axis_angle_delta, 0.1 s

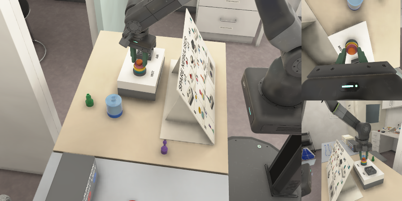R 569 -109 946, 0 0 -100, 91 -42 0, 35. Base. Camera 511 755 1737, 1 -65 -76, -100 -3 1

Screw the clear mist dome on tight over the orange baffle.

position: 0.0 0.0 0.6; rotation: 0.15 0.99 0.01 0.1; gripper: 7.5
base: 0.0 0.0 0.0
